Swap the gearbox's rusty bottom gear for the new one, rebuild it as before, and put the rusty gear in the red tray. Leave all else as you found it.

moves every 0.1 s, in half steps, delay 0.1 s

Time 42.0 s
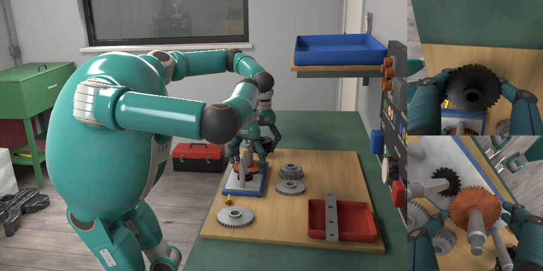C520 R526629540498600502436498577097t500442646i512557647m488556647e504571468 L543633583498600500597502478044t500533645i512473646m488471646e524567655

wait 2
Li500527491
Rt500505500i500496500m500497500
Rt500513500i500488500m500489500
R500506500
Ri500501500m500501500
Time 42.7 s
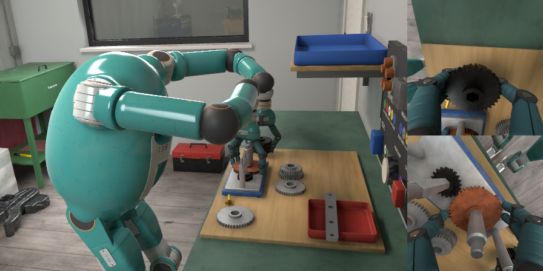C520 R526630540499600501436499577090t500445645i512553647m488553647e504571468 L543633583498600500597502478044t500533645i512473646m488471646e524567655

Rt500505501i500495500m500496500
Rt500519500i500484500m500484500
Rt500532497i500472498m500472498
Rt500537495i500470498m500470498
R500502498t500540494i500468497m500469497
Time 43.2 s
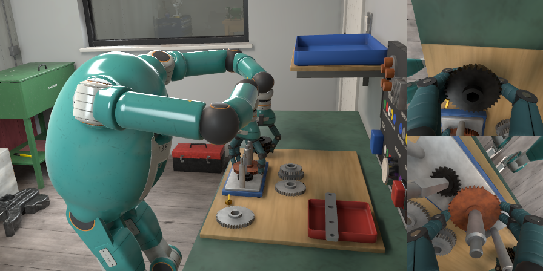C520 R526630540499600501436499577086t500447645i512551646m488551646e504571468 L543633583498600500597502478044t500533645i512473646m488471646e524567655

R500480498
R500454498
R502430498t500540493
R500420498
R500414498
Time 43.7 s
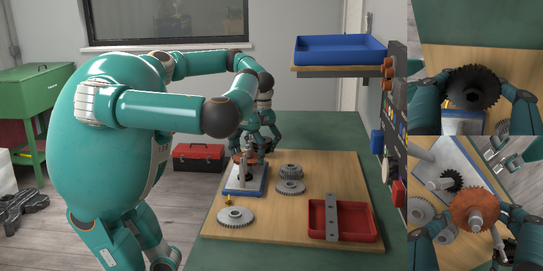C520 R526618540499600502436498577086t500447645i512551646m488550647e504565468 L543633583498600500597502478044t500533645i512473646m488471646e524567655

R500410498
R501406487500496500500
R506410472500490500500
R514438444500478500500
R520470417500470500500e470474441
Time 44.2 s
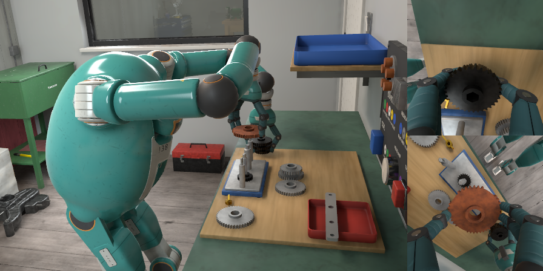C520 R527596533499600502429498571086t500447645i512551646m488550647e502554464 L543633583498600500597502478044t500533645i512473646m488471646e524567655

R523490404500466500500e462476433
R525494402500464500500e461486437
R523498402498462500500e460498443
R523502404498462500500e461506447
R526510406500464498500e462512451
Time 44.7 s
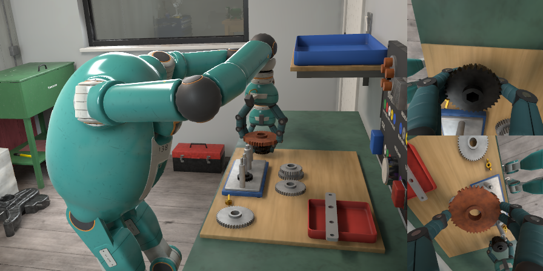C520 R533595510498600501411497546086t500447645i512551646m488550647e494551450 L543633583498600500597502478044t500533645i512473646m488471646e524567655

R524532408500466498500e466522457
R518558426498472498500e472530465
R511582450498480500500e480540476
R505600476e491548486
R503602493e494548493
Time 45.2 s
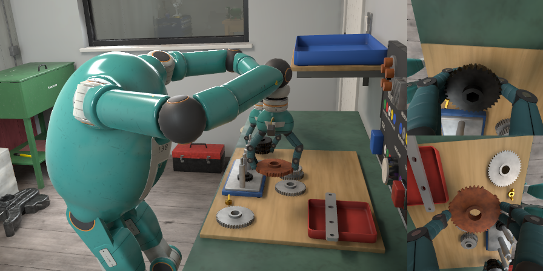C520 R539614490497600501403497523086t500447645i512551647m488550647e485561439 L543633583498600500597502478044t500533645i512473646m488471646e524567655

R500598500
R498584502500498498500
R498566500
R500540500
R500516500
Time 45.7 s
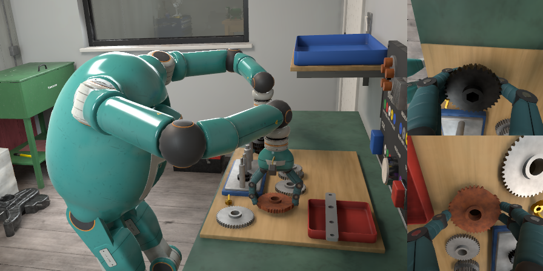C520 R539634490498600500402498522086t500447645i512551647m488550647e485571439 L543633583498600500597502478044t500533645i512473646m488471646e524567655

hold
R498498500
hold
R498502500t500530497i500476499m500477499
R498500500t500510500i500492500m500492500
R498496500t500499500i500501500m500501500
Rt500498500i500502500m500502500
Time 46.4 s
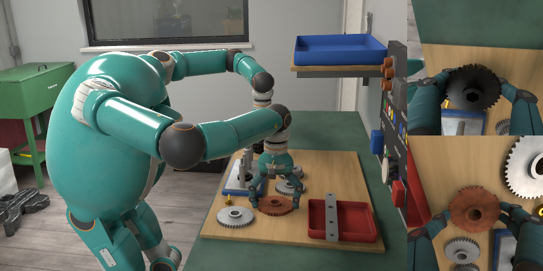C520 R538636490498600500402498522088t500446645i512552647m488551647e485572439 L543633583498600500597502478044t500533645i512473646m488471646e524567655

R500492500t500498500i500503500m500503500
R500472500t500497500i500504500m500504500
R493450497t500493500i500508500m500508500
R475438489t500495500i500505500m500506500
R452440478m500503500
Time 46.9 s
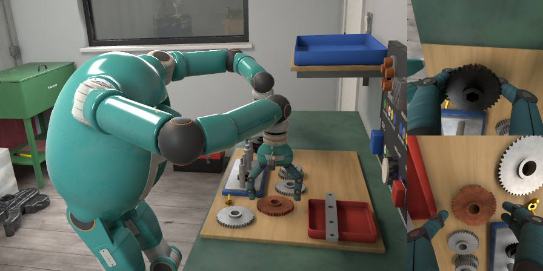C520 R537628490498600500402498522101t500440645i512558647m488558647e485569438 L543633583498600500597502478044t500533645i512473646m488471646e524567655

R429462469
R415486462
R413504460
R420512463
R445528476
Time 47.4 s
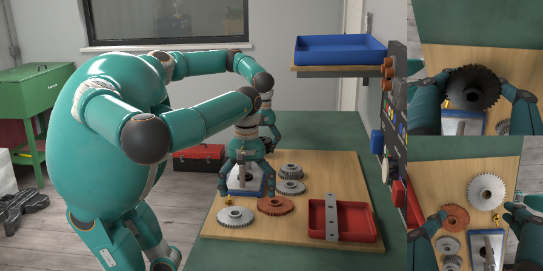C520 R517622481499600500402498522103t500439645i512559647m488559647e469563427 L543633583498600500597502478044t500533645i512473646m488471646e524567655

R473540488
R491530496
R498510498
hold
hold
R498516498t500505500i500498500m500498500
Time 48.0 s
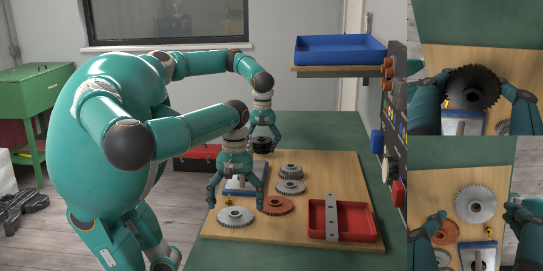C520 R512628478498600500402498522103t500439645i512559647m488559647e462564423 L543633583498600500597502478044t500533645i512473646m488471646e524567655

R496532499t500516501i500490501m500490501
R496538499t500505500i500498500m500498500
R498534498t500513501i500490501m500490501
R500522500t500494499i500502499m500502499
Rt500501501i500497500m500497500
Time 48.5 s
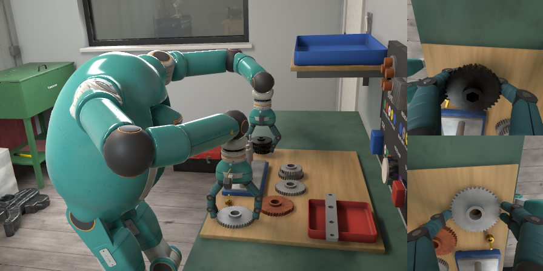C520 R511635478498600500402498522089t500447646i512554647m488554647e462568423 L543633583498600500597502478044t500533645i512473646m488471646e524567655

Rt500498500i500499500m500498500
Rt500496500i500502500m500501500
Rt500499500i500500501m500499500
R498508500t500507501i500494501m500493501
Rt500508501i500493501
Rt500512500i500489500m500490500
Rt500513500i500489500m500489500
Rt500514500i500489500m500488500
Rt500516500i500488500m500487500
hold
R498506498t500518500i500486500m500486500
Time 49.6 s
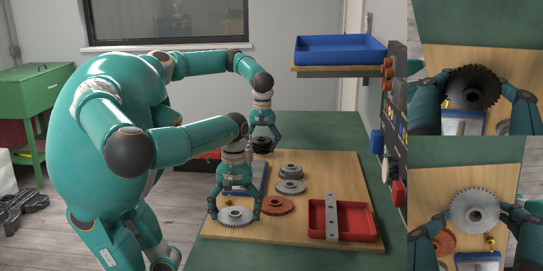C520 R511636478498600500402498522088t500446646i512551647m488552647e462568423 L543633583498600500597502478044t500533645i512473646m488471646e524567655

R498488498t500519499i500485500m500485500
R498462498t500520499m500484500
R500426500t500522499i500484500m500483500
R501398504
R503392514t500523498i500483499m500482499
R506400527t500525498i500482499m500481499
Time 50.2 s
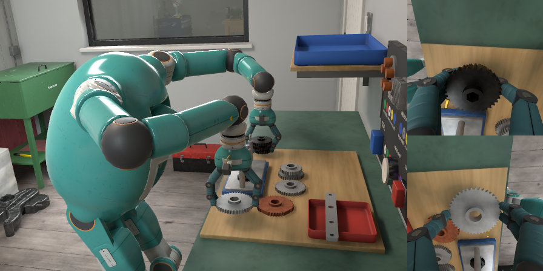C520 R511622478498600500402498522087t500447646i512550647m488551647e461562423 L543633583498600500597502478044t500533645i512473646m488471646e524567655

R512426555
R519450582t500526498i500481499m500480499e575488542
R523476599e587496556
R523490603t500528498i500479499m500478499e586504565
R523496603502502500500t500529497e582506572
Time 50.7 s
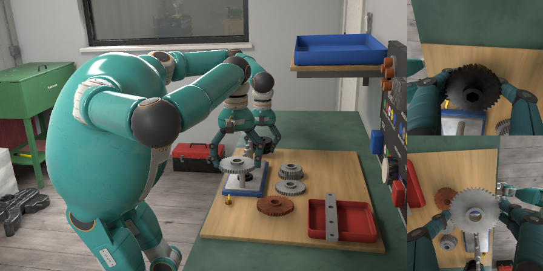C520 R515605495498600500402498522086t500447646i512550647m488551647e477557432 L543633583498600500597502478044t500533645i512473646m488471646e524567655

R523500603t500530497i500478499m500477499e576504575
R523496603e570500583
R523496603t500532496i500476498m500475498e563500586
R523496601e555498588
R522500598t500534496i500475498m500474498e546498586
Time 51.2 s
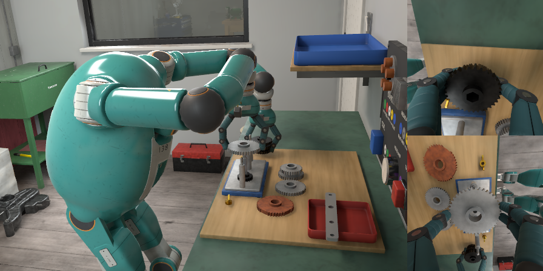C520 R522605526498600500403498523086t500447646i512550647m488551647e500558458 L543633583498600500597502478044t500533645i512473646m488471646e524567655

R516508572e531502565
R508518545t500535495i500474497m500472497e517508539
R502514520t500536494i500473497
hold
Rt500538494i500472497m500470497
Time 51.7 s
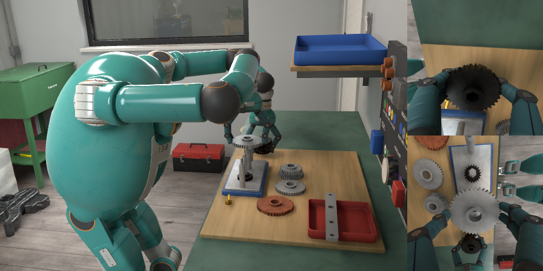C520 R526608540498600500403498523086t500447646i512550647m488551647e505559469 L543633583498600500597502478044t500533645i512473646m488471646e524567655

hold
Rt500539493i500470496m500469496
hold
R500502498
R500512498
R500520498
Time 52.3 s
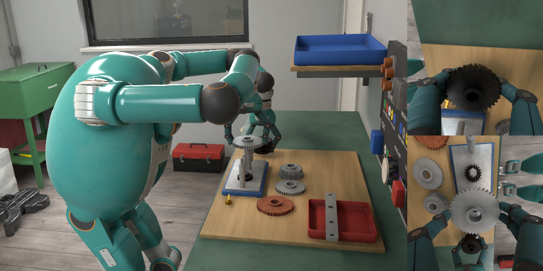C520 R526609540498600501403498523085t500448645i512550647m488551647e505559468 L543633583498600500597502478044t500533645i512473646m488471646e524567655

R498524498
R498530500
R498540500
R500550500
R500554500
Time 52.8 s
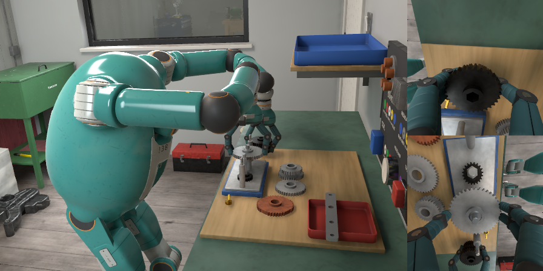C520 R526619539498600501403498523085t500448645i512550647m488551647e505564468 L543633583498600500597502478044t500533645i512473646m488471646e524567655

R500548500
R500538500
R500524500
hold
hold
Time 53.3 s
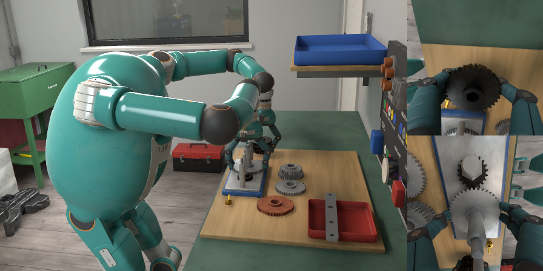C520 R526630539498600501403498522085t500448645i512550647m488551647e504572468 L543633583498600500597502478044t500533645i512473646m488471646e524567655

hold
R498500500t500520499i500485500m500484500
R498498500t500499500i500500501m500500501
Rt500499500i500501500m500501500
R500492500t500498500i500503500m500503500
R500470500t500498500i500503500m500503500
R502446498t500494500i500506500m500506500
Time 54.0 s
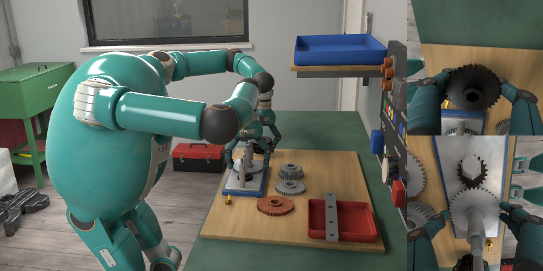C520 R526628539498600501403498523091t500445645i512553647m488554647e504571468 L543633583498600500597502478044t500533645i512473646m488471646e524567655

R508424492t500496500i500504500m500503500
R518412481t500498500e499444494
R539424463t500501500
R557446446
R570472437
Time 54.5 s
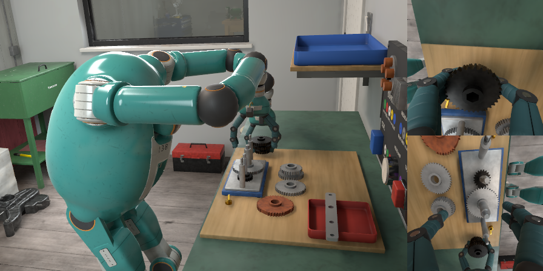C520 R532609534498600501403498523098t500441645i512557647m488557647e504560466 L543633583498600500597502478044t500533645i512473646m488471646e524567655

R573492434498498500500
R571516433
R564538438
R549564454
R532582470
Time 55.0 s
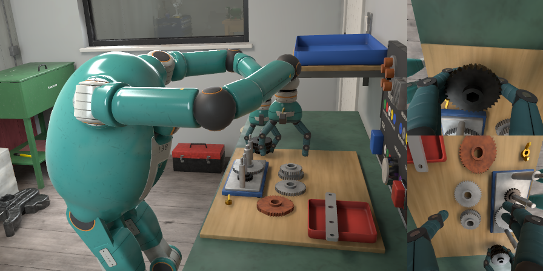C520 R551612517497600501402497522098t500442645i512557647m488557647e502561462 L543633583498600500597502478044t500533645i512473646m488471646e524567655

R515580486e499536496
R505564495e500526498
R500536500
R500510500
hold
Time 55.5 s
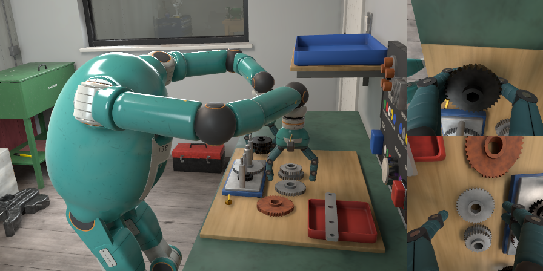C520 R554628514498600500402498522098t500442645i512557647m488557647e502569461 L543633583498600500597502478044t500533645i512473646m488471646e524568655

hold
hold
R496514501t500505500i500496499m500496499
R497530503
R497538503i500496500m500496500
R498534500t500502500i500497500m500497500
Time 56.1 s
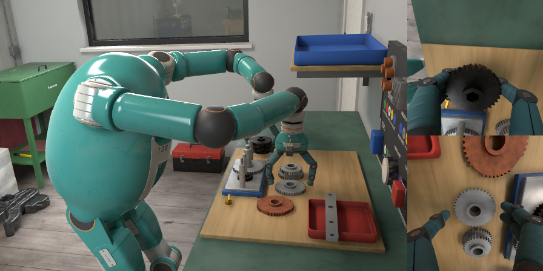C520 R553634514498600500402498522090t500446645i512553646m488553646e501572461 L543633583498600500597502478044t500533645i512473646m488471646e524568655

R498520500t500502500m500497500
Rt500500501i500497500m500497500
R500504500t500511500i500490500m500490500
Rt500521500i500483500m500483500
Rt500503500i500497500m500497500
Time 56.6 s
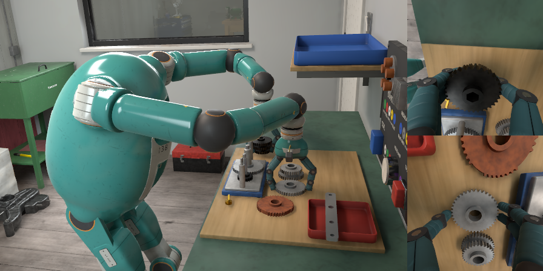C520 R553636514499600500402499522080t500450646i512547646m488547646e501573461 L543633583498600500597502478044t500533645i512473646m488471646e524567655

R498506498t500504500i500495500m500495500
Rt500518499i500485499m500485499
Rt500533495i500475497m500475497
Rt500537493i500472496m500472496
Rt500539492i500469495m500469495
hold
Rt500538492
R498502498
R498484498
R500456500
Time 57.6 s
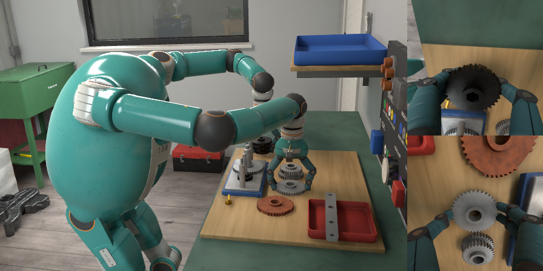C520 R553636514498600500402498522076t500452645i512545646m488545646e501573461 L543633583498600500597502478044t500533645i512473646m488471646e524568655

R500418502
R495396503
R481396515e500444500
R464410533e501450504
R444442554e504470507
